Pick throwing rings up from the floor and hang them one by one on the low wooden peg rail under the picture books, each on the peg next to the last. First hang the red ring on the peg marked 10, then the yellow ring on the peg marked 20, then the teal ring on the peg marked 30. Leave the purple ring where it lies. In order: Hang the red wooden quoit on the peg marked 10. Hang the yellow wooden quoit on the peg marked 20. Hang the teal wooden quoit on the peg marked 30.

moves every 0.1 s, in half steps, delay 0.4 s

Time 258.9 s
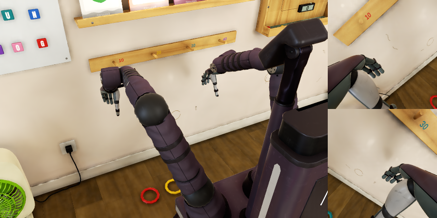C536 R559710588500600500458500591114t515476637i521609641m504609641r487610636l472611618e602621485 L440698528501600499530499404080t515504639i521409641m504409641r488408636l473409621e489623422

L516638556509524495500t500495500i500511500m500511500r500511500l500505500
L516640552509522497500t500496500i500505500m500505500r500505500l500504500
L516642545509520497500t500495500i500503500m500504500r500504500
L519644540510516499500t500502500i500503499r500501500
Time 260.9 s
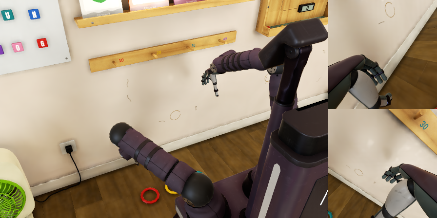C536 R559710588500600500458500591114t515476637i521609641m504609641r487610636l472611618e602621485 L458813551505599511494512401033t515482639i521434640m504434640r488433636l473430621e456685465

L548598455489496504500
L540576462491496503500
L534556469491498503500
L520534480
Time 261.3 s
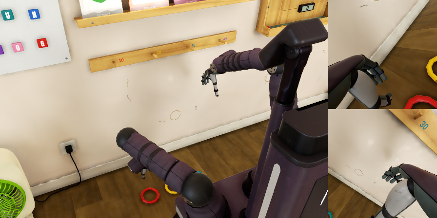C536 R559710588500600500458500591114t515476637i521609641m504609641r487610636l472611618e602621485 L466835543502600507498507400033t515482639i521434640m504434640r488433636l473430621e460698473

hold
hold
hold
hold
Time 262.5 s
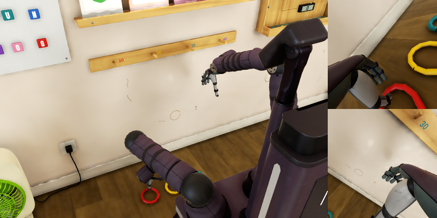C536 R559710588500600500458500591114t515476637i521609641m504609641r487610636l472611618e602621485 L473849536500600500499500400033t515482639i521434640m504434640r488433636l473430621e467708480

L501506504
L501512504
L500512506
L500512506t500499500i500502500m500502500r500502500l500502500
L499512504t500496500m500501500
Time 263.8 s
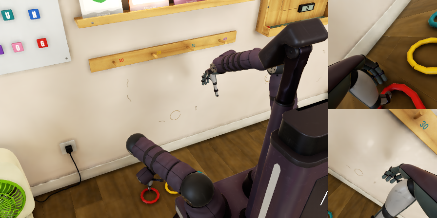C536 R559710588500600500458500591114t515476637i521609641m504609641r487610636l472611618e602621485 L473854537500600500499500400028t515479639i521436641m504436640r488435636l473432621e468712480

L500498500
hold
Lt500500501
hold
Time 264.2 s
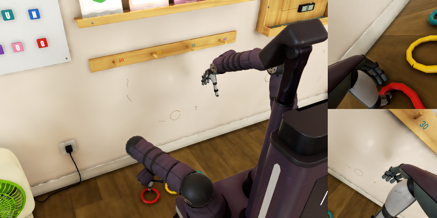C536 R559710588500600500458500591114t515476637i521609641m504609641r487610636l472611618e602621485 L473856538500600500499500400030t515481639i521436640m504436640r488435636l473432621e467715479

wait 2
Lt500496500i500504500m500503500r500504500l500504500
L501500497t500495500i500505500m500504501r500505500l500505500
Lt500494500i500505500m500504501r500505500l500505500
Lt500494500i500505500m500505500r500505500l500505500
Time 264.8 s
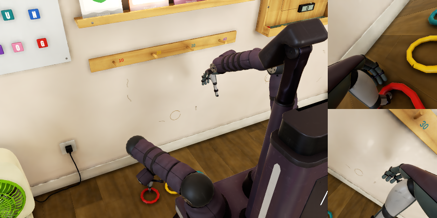C536 R559710588500600500458500591114t515476637i521609641m504609641r487610636l472611618e602621485 L473856538500600500499500400030t515480640i521435641m504436640r488435636l473432621e468715479

Lt500494500i500505500m500506500r500505500l500505500
Lt500493500i500505500m500506500r500505500l500505500
Lt500492499i500505500m500505500r500505500l500505500
Lt500491499i500505500m500506500r500505500l500505500
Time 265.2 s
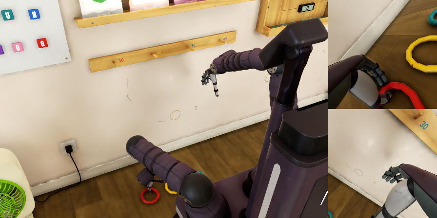C536 R559710588500600500458500591114t515476637i521609641m504609641r487610636l472611618e602621485 L473856537500600500499500400023t515478640i521441641m504440641r488440636l473437621e468715479

Lt500491499i500505500m500506500r500505500l500505500
Lt500495498i500501499m500501499r500506500l500506500
Lt501487497i499504498m500502498
Lt502480495i499507497m500504497
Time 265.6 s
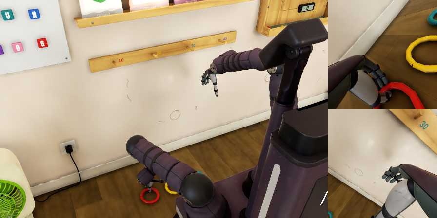C536 R559710588500600500458500591114t515476637i521609641m504609641r487610636l472611618e602621485 L473856537500600499499499400015t515476641i521447641m504447641r488446636l473444621e468714480

Lt502477493i499509496m500505497
Lt502478494
Lt502479494i499510496m500507497r500501500l500501500
hold
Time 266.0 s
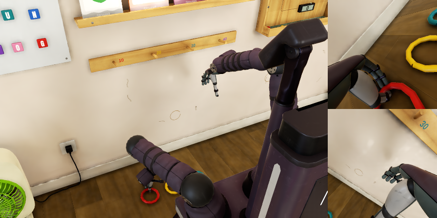C536 R559710588500600500458500591114t515476637i521609641m504609641r487610636l472611618e602621485 L473856537500600499499499400012t515475640i521449640m504448641r487453636l473450621e468714480

Li499511496
Lm501507497
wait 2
L499482503
L499460503503502501500
L496426506506504506500
L493400509510506511500
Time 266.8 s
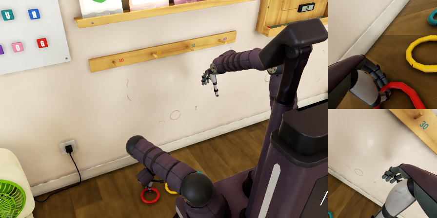C536 R559710588500600500458500591114t515476637i521609641m504609641r487610636l472611618e602621485 L473856537500600500499500400011t515473640i521448641m504448641r488454636l473451621e468715479

L488376513514510516500
L485364516518512521500e490388484
L481354519521514524500
L481352519522516526500
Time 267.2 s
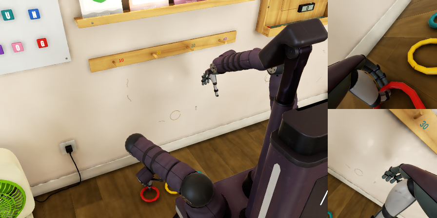C536 R559710588500600500458500591114t515476637i521609641m504609641r487610636l472611618e602621485 L473851538499600501498501400011t515473640i521448641m504448641r488454636l473451621e467710479

L481352519523516528500
L481352519523516528500
L483352519523516528500
L483352519523516528500
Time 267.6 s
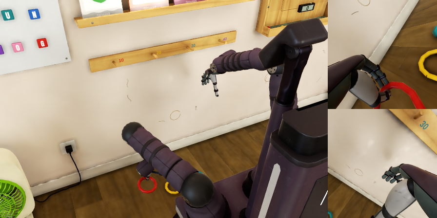C536 R559710588500600500458500591114t515476637i521609641m504609641r487610636l472611618e602621485 L470830541489599511492510401011t515473640i521448641m504448641r488454636l473451621e465692477

L483354519525516527500
L485352518524516525500
L485354516524514525500e514414444
L485352518522514526500e517418441
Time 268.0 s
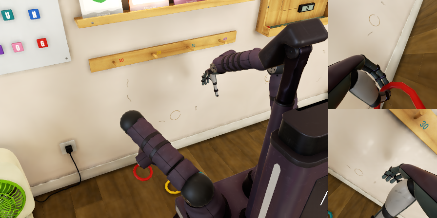C536 R559710588500600500458500591114t515476637i521609641m504609641r487610636l472611618e602621485 L466807545475594525481521404011t515473640i521448641m504448641r488454636l473451621e466674473

L485354518523514528500e519422440
L487352517523516528500
L489352517523516528500
L489352517524516525500t500480494i499512494
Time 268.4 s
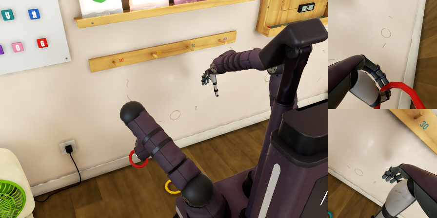C536 R559710588500600500458500591114t515476637i521609641m504609641r487610636l472611618e602621485 L463783548465585540469529410011t515473640i521448641m504448641r488454636l473451621e469659465

L488354515524516525500
L486354515524516525500
L488354513523516528500
L490352514523514528500
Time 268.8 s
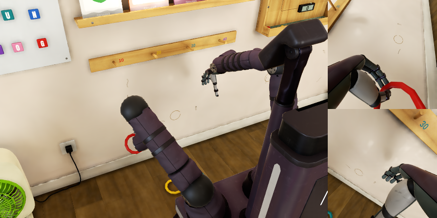C536 R559710588500600500458500591114t515476637i521609641m504609641r487610636l472611618e602621485 L460759552457573553457535417011t515473640i521448641m504448641r488454636l473451621e472646455

L490352514523514528500
L490352514525516527500
L490354512525516527500
L491354512525516527500
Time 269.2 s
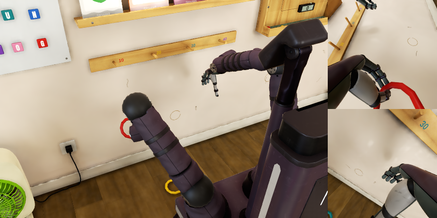C536 R559710588500600500458500591114t515476637i521609641m504609641r487610636l472611618e602621485 L458735555452559566445538426010t514473640i522449640m504448641r488454636l473451621e476637445

L491352512522516526500
L493352511522516526500
L493352511523516528500t501480494i498511495m500508496
L493354511525514527500
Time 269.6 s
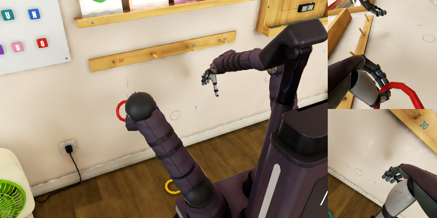C536 R559710588500600500458500591114t515476637i521609641m504609641r487610636l472611618e602621485 L456710558451542576433537436010t514473640i522449640m504448641r488454636l473451621e480630435

L494366508521514524500
L494382506520512520500
L495406504517510517500
L497428503512508515500
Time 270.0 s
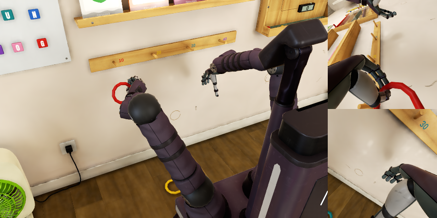C536 R559710588500600500458500591114t515476637i521609641m504609641r487610636l472611618e602621485 L455686561453525585423534447010t514473640i522449640m504448641r488454636l473451621e483627427

L499454503
hold
L502490499503502501500
hold
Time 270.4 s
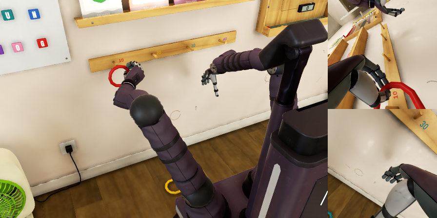C536 R559710588500600500458500591114t515476637i521609641m504609641r487610636l472611618e602621485 L454666562457510590415530456010t515473640i521448640m503448641r488454636l473451621e485625423

hold
hold
hold
hold
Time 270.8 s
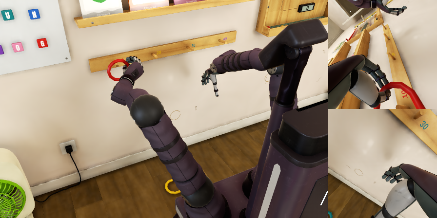C536 R559710588500600500458500591114t515476637i521609641m504609641r487610636l472611618e602621485 L454660563458506591413527459010t515473640i521448640m503448641r488454636l473451621e485625423

L495502515
L490506531
L483512548
L478514559
L476518564
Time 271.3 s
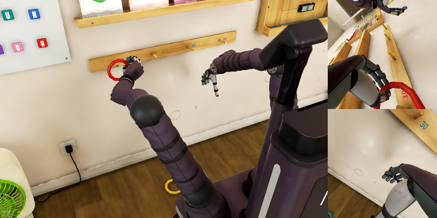C536 R559710588500600500458500591114t515476637i521609641m504609641r487610636l472611618e602621485 L454660563459505591413528459010t515473640i521448640m503448641r488454636l473451621e485625423

L473520563
L478524552
L484526538
L491526522
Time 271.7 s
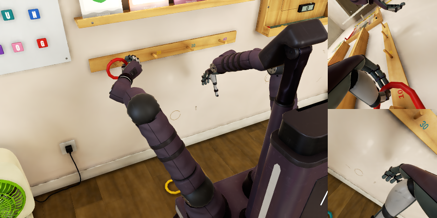C536 R559710588500600500458500591114t515476637i521609641m504609641r487610636l472611618e602621485 L451662571459505591413528459010t515473640i521448640m503448641r488454636l473451621e482628429

L495522510
L499516503
hold
hold
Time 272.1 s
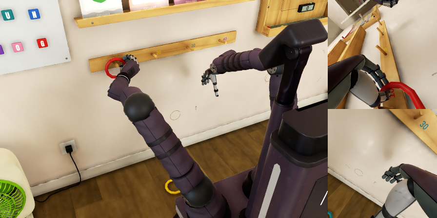C536 R559710588500600500458500591114t515476637i521609641m504609641r487610636l472611618e602621485 L448667579459505591413528459010t515473640i521448640m503448641r488454636l473451621e478632437

hold
hold
hold
hold
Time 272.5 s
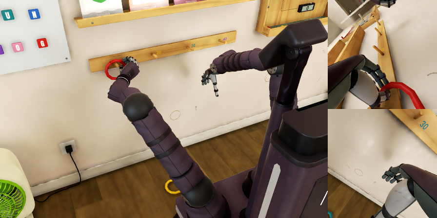C536 R559710588500600500458500591114t515476637i521609641m504609641r487610636l472611618e602621485 L447669580459505591413528459010t514473640i521448640m503448641r488454636l473451621e477634439

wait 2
Lt500490498i499506498m501504498
Lt501500500i500501500m500501500
Lt500502500i500498500m500498500r500498500l500498500
Lt500504500i500496500m500496500r500495500l500495500
Lt500506499i500490499m500491499r500487500l500488500
Li500492500r500490499l500490500
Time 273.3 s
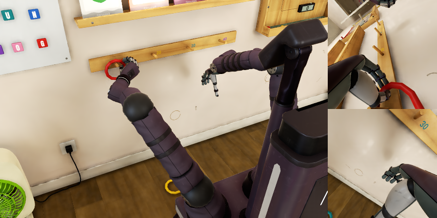C536 R559710588500600500458500591114t515476637i521609641m504609641r487610636l472611618e602621485 L447669580459505591413528459011t514474640i521448641m504447641r488454636l473451621e477634439

Lt501500500r500490500l500492500
Ll500494500
hold
hold
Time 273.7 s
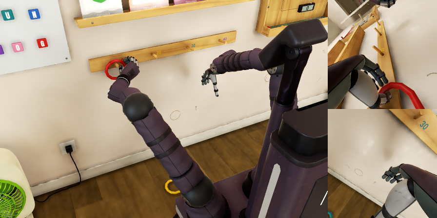C536 R559710588500600500458500591114t515476637i521609641m504609641r487610636l472611618e602621485 L447669580459505591413528459024t514479640i521441640m503441641r487445636l473443621e477634439

L512494474t500504500i500495500m501496500r500494500l500495500
L525492451l500495500
L541496419499498498500
L553512405496496495500r500499500
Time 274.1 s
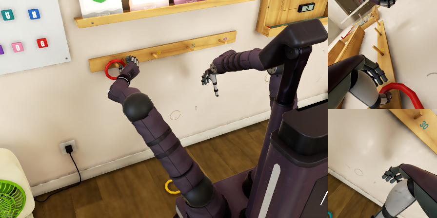C536 R559710588500600500458500591114t515476637i521609641m504609641r487610636l472611618e602621485 L447669580459505591413528459025t515478640i521438641m503438640r487438636l473435621e477634439

L553548417490492489500
L549586446483490483500
L540616475479488476500
L535630492478486474500
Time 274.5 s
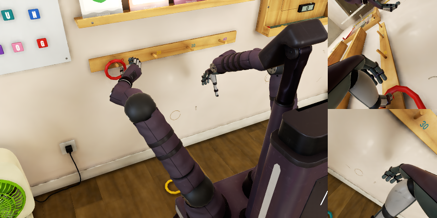C536 R559710588500600500458500591114t515476637i521609641m504609641r487610636l472611618e602621485 L451669572458505591413528459033t515482640i521434641m504434640r487433636l473430621e479631434

L533634499476484475500
L534636501476484475500
L535636502476484475500
L534638501478486474500
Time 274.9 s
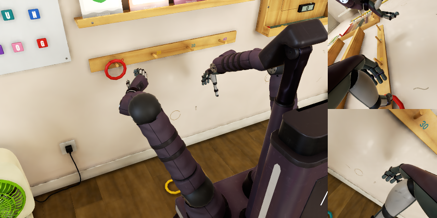C536 R559710588500600500458500591114t515476637i521609641m504609641r487610636l472611618e602621485 L458683563455517587419532451034t515482640i521434641m504434640r487433636l473430621e483627428

L534636501478486474500
L533636499478486474500e484538567
L534634501476484475500e485542571
L536634500476484475500
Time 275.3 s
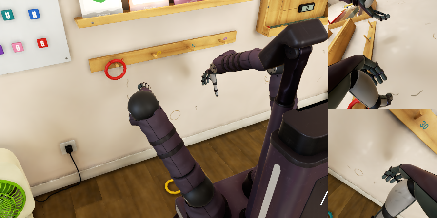C536 R559710588500600500458500591114t515476637i521609641m504609641r487610636l472611618e602621485 L463706563451535580429537440034t515482640i521434641m504434640r487433636l473430621e482630436

L538634499476486475500
L539634497478486474500
L537634495479486476500
L538634495479484476500
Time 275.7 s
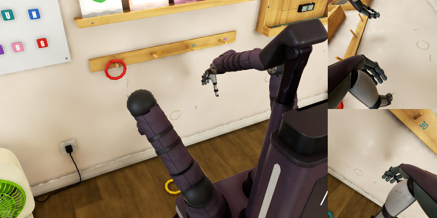C536 R559710588500600500458500591114t515476637i521609641m504609641r487610636l472611618e602621485 L468729563451551571439538430034t515482640i521434641m504434640r487433636l473430621e479636447

L541634496479484476500
L541634496478484474500
L540634494478486474500
L542634493478486474500
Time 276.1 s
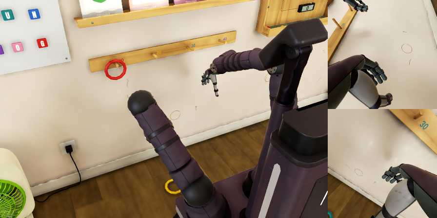C536 R559710588500600500458500591114t515476637i521609641m504609641r487610636l472611618e602621485 L475751562454566560450537421034t515482640i521434641m504434640r487433636l473430621e478644459

L542632493478486474500e500584559
L544632493478486474500e503588556
L544632493478486474500e504592552
L546632492478486474500e509592550
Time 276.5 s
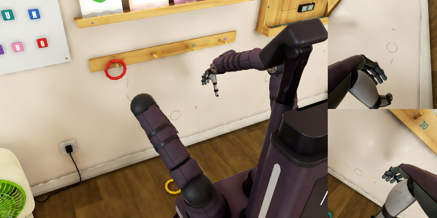C536 R559710588500600500458500591114t515476637i521609641m504609641r487610636l472611618e602621485 L481774561460579547463533413034t515482640i521434641m504434640r487433636l473430621e478655471

L546632492478484474500e510594545
L548632491478484474500e514602544
L548632491478484474500
L548632491478486474500
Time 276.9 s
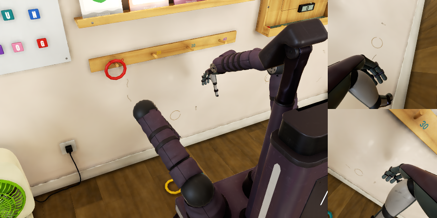C536 R559710588500600500458500591114t515476637i521609641m504609641r487610636l472611618e602621485 L489796559469589534474526407034t515482640i521434641m504434640r487433636l473430621e479669480

L550632491478486474500
L550630491478486474500
L546618492479486476500
L542604492482488479500
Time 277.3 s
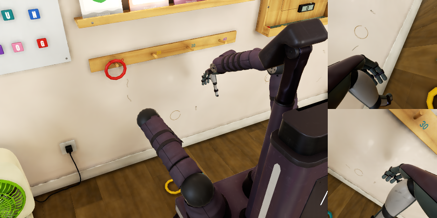C536 R559710588500600500458500591114t515476637i521609641m504609641r487610636l472611618e602621485 L497818557480596520486517403034t515482640i521434641m504434640r487433636l473430621e481684487

L534582494488490483500
L526562495492492488500
L516536497495496493500
L508518499497498497500
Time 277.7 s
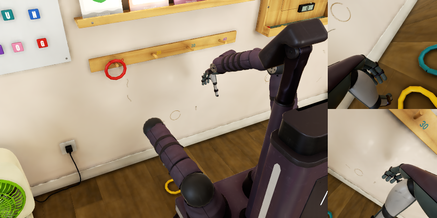C536 R559710588500600500458500591114t515476637i521609641m504609641r487610636l472611618e602621485 L505839555493600506495506400034t515482640i521434641m504434640r487433636l473430621e486701493

L502504499
hold
hold
L502512499e494520496
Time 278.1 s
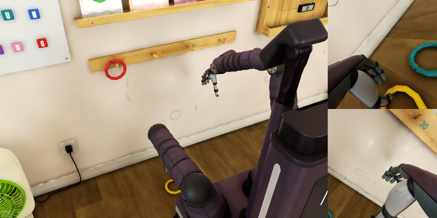C536 R559710588500600500458500591114t515476637i521609641m504609641r487610636l472611618e602621485 L509849554499600501499501400034t515482640i521434641m504434640r487433636l473430621e491710494

L502526499e499534496
L502536499
L500532500t500494500i500505500m500505500r500505500l500505500
L500524500
L500514500t500494500i500505500m500505500r500505500l500505500
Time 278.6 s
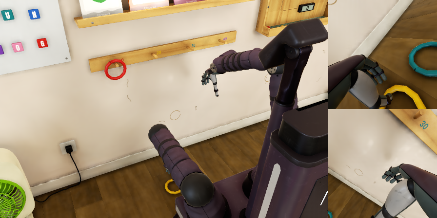C536 R559710588500600500458500591114t515476637i521609641m504609641r487610636l472611618e602621485 L510850554499600500499500400034t515482640i521434641m504434640r487433636l473430621e491711495

Lt500495500i500505500m500505500r500505500l500505500
Lt500495500i500505500m500505500r500505500l500505500
Li500505500m500505500r500505500l500505500
Lt500493499i500505500m500505500r500505500l500505500
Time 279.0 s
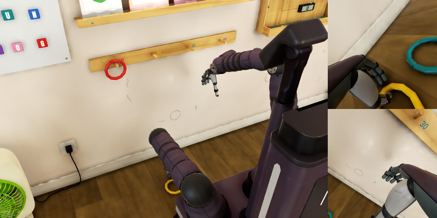C536 R559710588500600500458500591114t515476637i521609641m504609641r487610636l472611618e602621485 L510855554499600500499500400026t515478640i521437641m504438640r487437636l473434621e492717494

Li500505500m500505500r500505500l500505500
Lt500493499i500505500m500505500r500505500l500505500
Lt500498500i500506500m499500500r500505500l500505500
Lt500496499i500501499m500501499r500506500l500506500
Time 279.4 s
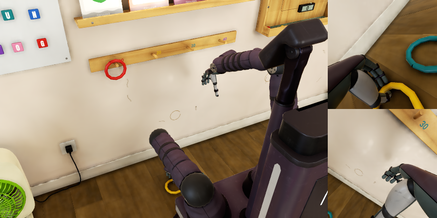C536 R559710588500600500458500591114t515476637i521609641m504609641r487610636l472611618e602621485 L510856554500600500499500400018t515476640i521443641m504444640r487442636l473440621e492717494

Lt501489497i499503498m500502498
Lt502481495i499506497m500505498
Lt502477494i499509496m500505498
Lt502479494
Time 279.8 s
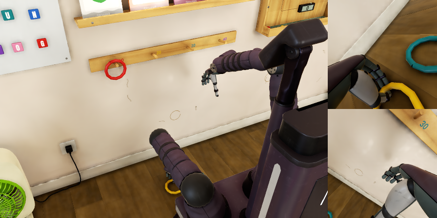C536 R559710588500600500458500591114t515476637i521609641m504609641r487610636l472611618e602621485 L510856554500600500499500400014t515476640i521448641m504447641r487449636l473446621e492717494

Li499510496m501506498
hold
L501498502
L501482502m500506497
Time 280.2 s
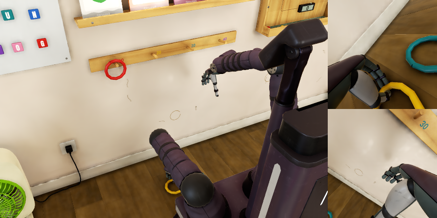C536 R559710588500600500458500591114t515476637i521609641m504609641r487610636l472611618e602621485 L510856554500600500499500400011t515474640i521449641m504447640r487453636l473451621e492718494

L499460504503502501500
L498428507506504506500
L497402510510506509500
L496378514514508516500
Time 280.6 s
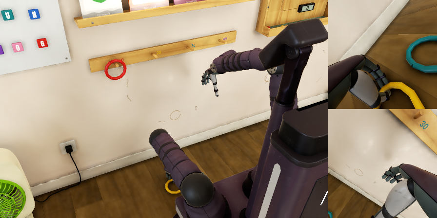C536 R559710588500600500458500591114t515476637i521609641m504609641r487610636l472611618e602621485 L510856554499600500499500400011t515474639i521449641m504447641r487453636l473451621e492718494

L495364517518512521500e490390495
L497356520519514525500
L495352521522516526500
L495352523523516528500
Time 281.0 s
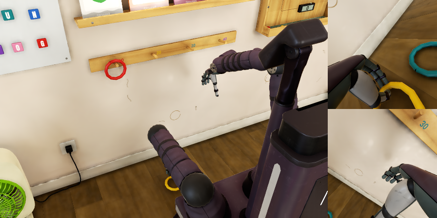C536 R559710588500600500458500591114t515476637i521609641m504609641r487610636l472611618e602621485 L509847555497600503498503400011t515473639i521448641m504447641r487453636l473451621e490710494

L495352521523516528500
L495352523523516528500e515396476
L495352521523516528500e512396468
L495352521523514528500
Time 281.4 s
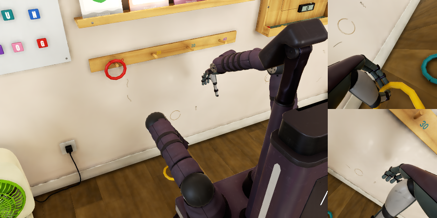C536 R559710588500600500458500591114t515476637i521609641m504609641r487610636l472611618e602621485 L508825559486598514490513401011t515473639i521448641m504447641r487453636l473451621e489691493

L495354521523514528500
L495354521523514528500t501481495m500507497
L495354521522516526500
L497354522522516526500
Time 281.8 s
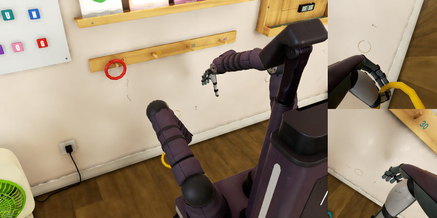C536 R559710588500600500458500591114t515476637i521609641m504609641r487610636l472611618e602621485 L507801563473592529478523405011t515473639i521448641m504447641r487453636l473451621e491674489

L497354522523516528500e511422447
L497354520525514527500
L495354521525514527500
L497354520523516528500
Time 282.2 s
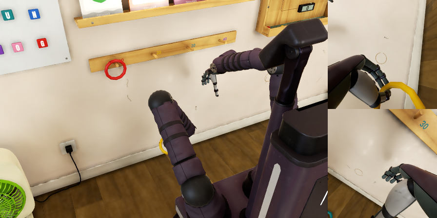C536 R559710588500600500458500591114t515476637i521609641m504609641r487610636l472611618e602621485 L505777567462582542467531411011t515473640i521448641m504447641r487453636l473451621e494658483

L497354520523516528500
L497354520522516526500
L497354520524516525500
L496354518525514527500
